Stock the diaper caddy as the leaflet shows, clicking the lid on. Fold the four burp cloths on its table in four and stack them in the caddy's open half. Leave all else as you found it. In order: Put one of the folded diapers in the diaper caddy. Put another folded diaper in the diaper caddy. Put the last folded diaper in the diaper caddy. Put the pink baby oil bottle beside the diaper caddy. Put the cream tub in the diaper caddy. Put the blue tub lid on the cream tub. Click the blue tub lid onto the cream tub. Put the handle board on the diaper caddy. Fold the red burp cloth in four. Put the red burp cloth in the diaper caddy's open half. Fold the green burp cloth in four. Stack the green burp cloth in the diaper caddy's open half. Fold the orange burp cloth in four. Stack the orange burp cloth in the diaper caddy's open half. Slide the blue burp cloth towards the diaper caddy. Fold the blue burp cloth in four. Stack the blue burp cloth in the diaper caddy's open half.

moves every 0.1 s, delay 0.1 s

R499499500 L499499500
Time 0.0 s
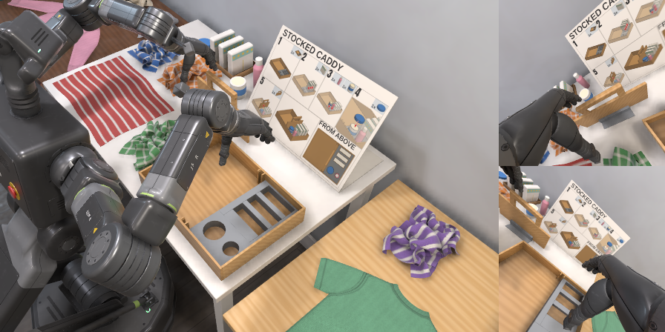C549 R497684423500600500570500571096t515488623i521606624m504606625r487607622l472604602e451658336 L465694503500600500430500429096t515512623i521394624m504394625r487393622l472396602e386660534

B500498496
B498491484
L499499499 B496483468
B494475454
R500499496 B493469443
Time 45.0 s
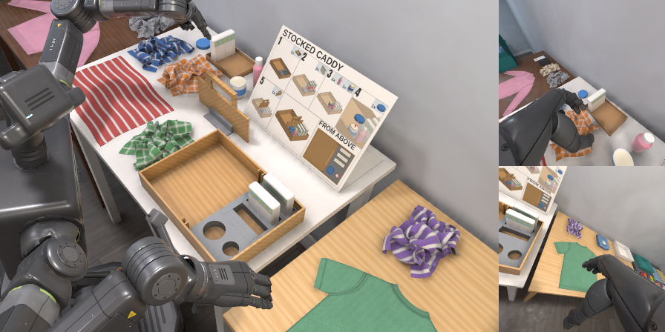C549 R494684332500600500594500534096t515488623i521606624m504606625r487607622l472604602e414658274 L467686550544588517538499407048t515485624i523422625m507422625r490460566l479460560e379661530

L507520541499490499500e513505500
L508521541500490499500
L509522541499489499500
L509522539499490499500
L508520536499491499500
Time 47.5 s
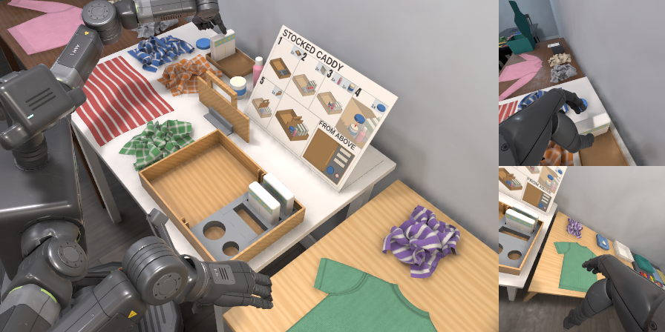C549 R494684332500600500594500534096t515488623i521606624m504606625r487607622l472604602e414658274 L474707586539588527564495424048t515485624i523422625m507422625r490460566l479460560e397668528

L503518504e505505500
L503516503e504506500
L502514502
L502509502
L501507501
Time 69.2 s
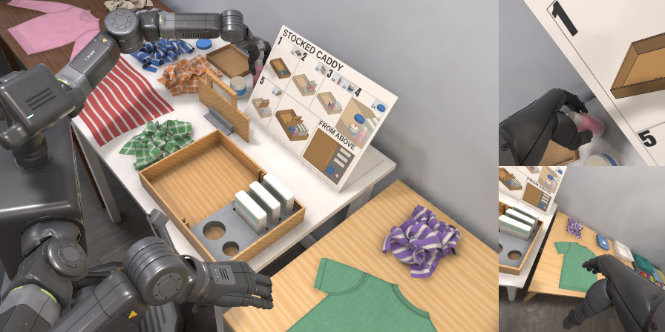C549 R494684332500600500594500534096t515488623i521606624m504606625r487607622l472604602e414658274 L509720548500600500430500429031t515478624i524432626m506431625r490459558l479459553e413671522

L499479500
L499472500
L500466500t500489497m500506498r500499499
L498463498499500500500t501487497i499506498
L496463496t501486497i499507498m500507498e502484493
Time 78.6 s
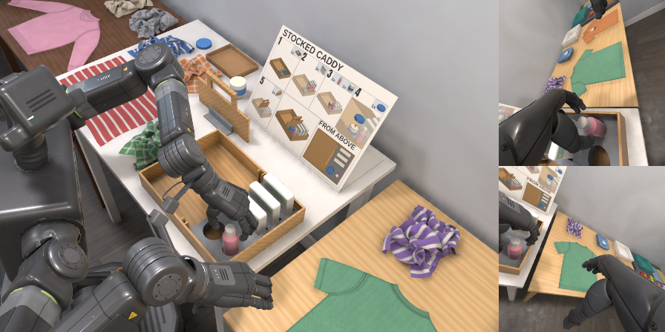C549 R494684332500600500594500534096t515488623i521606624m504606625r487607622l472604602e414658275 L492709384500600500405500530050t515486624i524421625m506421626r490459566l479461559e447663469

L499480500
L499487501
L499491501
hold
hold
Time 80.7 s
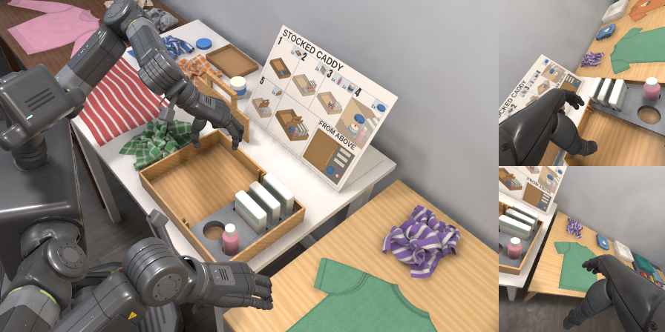C549 R494684332500600500594500534096t515488623i521606624m504606625r487607622l472604602e414658274 L482688433500600499400500495074t515498624i524409625m506408626r490459566l479461559e423651504

L496494553501489500500e474504524
L495495553500489500500e473505523
L495495553500488500500e474507522
L496495554500488500500e476508519
L498496554501489500500e477508517
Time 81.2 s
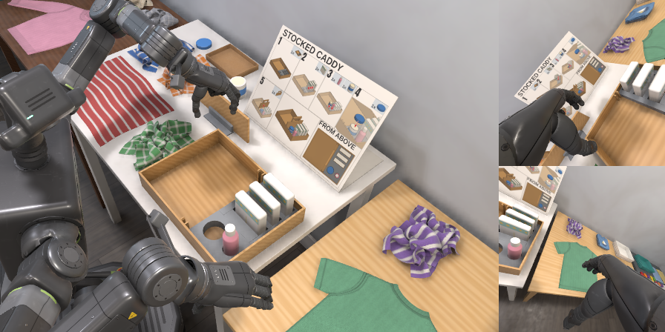C549 R494684332500600500594500534096t515488623i521606624m504606625r487607622l472604602e414658274 L480686460501600499403500474074t515498624i524409625m506408626r490459566l479461559e409655517

L501497553500490500500
L503497553500490500500
L506498553500490500500
L509499553501491500500
L511500552501492500500e491506506
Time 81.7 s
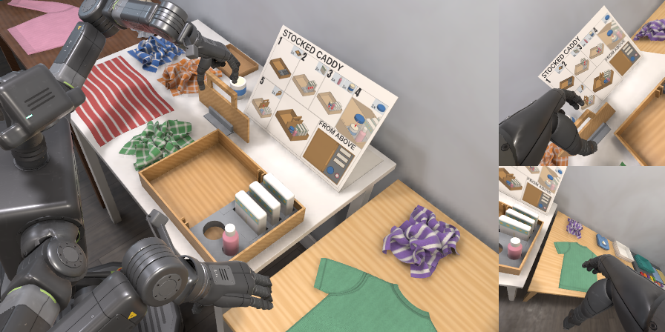C549 R494684332500600500594500534096t515488623i521606624m504606625r487607622l472604602e414658274 L481685487500600499410500457074t515498624i524409625m506408626r490459566l479461559e399660525

L511500553500492500500
L510499551500493500500
L510500552500492500500
L511500551501492500500
L510502549501493499500
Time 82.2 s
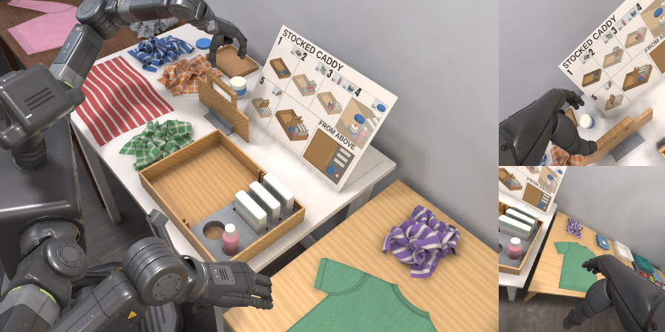C549 R494684332500600500594500534096t515488623i521606624m504606625r487607622l472604602e414658274 L486685514500600499417499445074t515498624i524409625m506408626r490459566l479461559e396664527

L509507542500494499500e501504501
L507514535500495500500e501504501
L505522524501496500500
L503529515
L502536508
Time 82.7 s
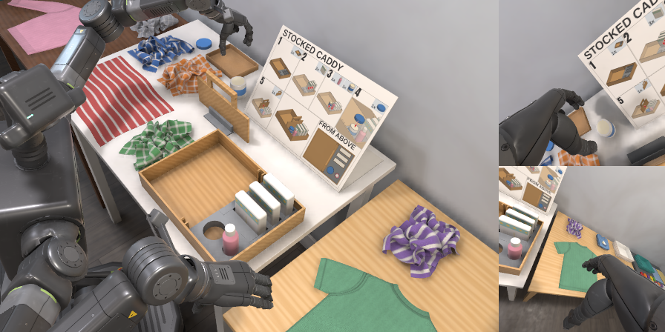C549 R494684332500600500594500534096t515488623i521606624m504606625r487607622l472604602e414658274 L491691534500600500423499437074t515498624i524409625m506408626r490459566l479461559e397667528

L501537504
L501534502
L500530502
L500521501
L500514501
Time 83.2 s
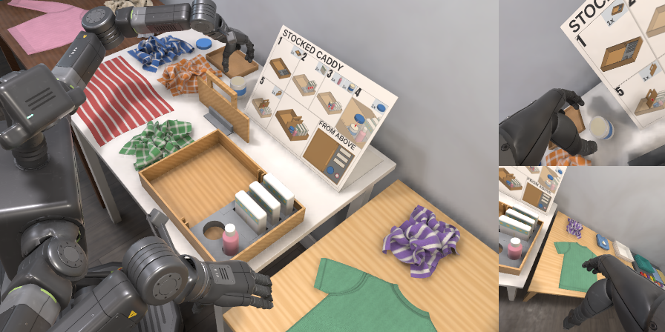C549 R494684332500600500594500534096t515488623i521606624m504606625r487607622l472604602e414658274 L492708536500600500423500436074t515498624i524409625m506408626r490459566l479461559e395675531

L500506501
hold
L499499500
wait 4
L499499499
Le498496500
hold
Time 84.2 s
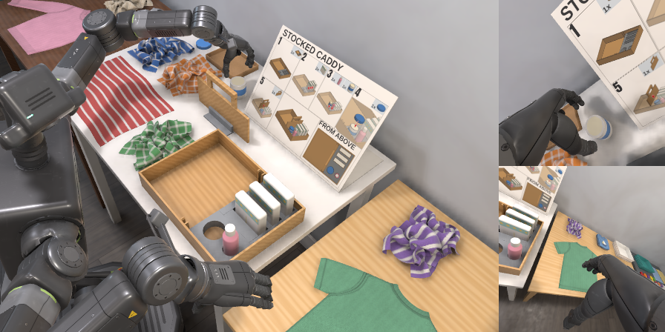C549 R494684332500600500594500534096t515488623i521606624m504606625r487607622l472604602e414658274 L492713537500600500423500436074t515498624i524409625m506408626r490459566l479461559e395676531

hold
hold
hold
L500502500
L500505500
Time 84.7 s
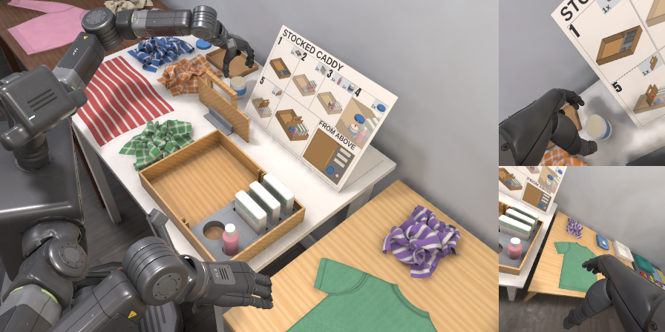C549 R494684332500600500594500534096t515488623i521606624m504606625r487607622l472604602e414658275 L492713536500600500423500436074t515498624i524409625m506408626r490459566l479461559e395675531

L500510500
L499514500
L499519500
L500521500499500500500
L500520500
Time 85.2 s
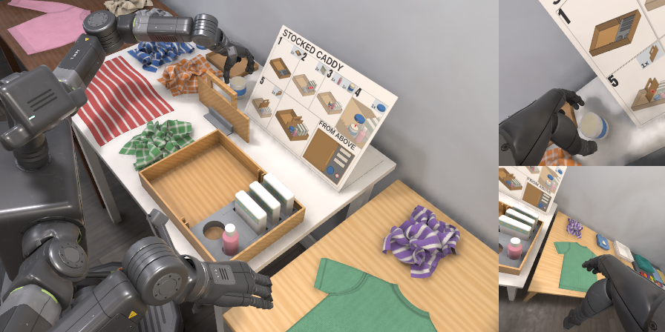C549 R494684332500600500594500534096t515488623i521606624m504606625r487607622l472604602e414658275 L492720536500600500423500436074t515498624i524409625m506408626r490459566l479461559e395678531

L500517500
L500512500
L499508500
hold
L499500500
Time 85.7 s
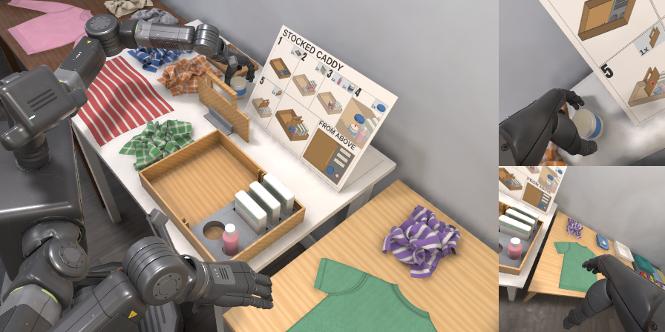C549 R494684332500600500594500534096t515488623i521606624m504606625r487607622l472604602e414658275 L493727536500600499423499436074t515498624i524409625m506408626r490459566l479461559e395681532

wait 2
Lt500495500i500505500m500505500
hold
Li500505500m500505500
Lt500496500i500505500m500505500
Lt500496500i500505500m500505500
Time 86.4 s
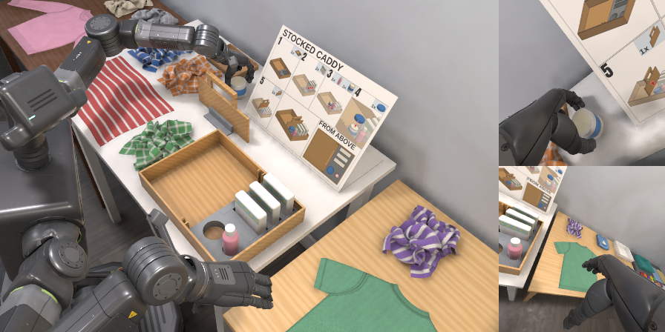C549 R494684332500600500594500534096t515488623i521606624m504606625r487607622l472604602e414658275 L493727536500600499423500436064t515493624i524414625m506413626r490459566l479461559e395681532

Lt500496500i500505500m500505500
Lt500496500i500505500m500505500
Lt500496500i500505500m500505500
Lt500496500i500505500m500506500
Lt500496500i500505500m500506500
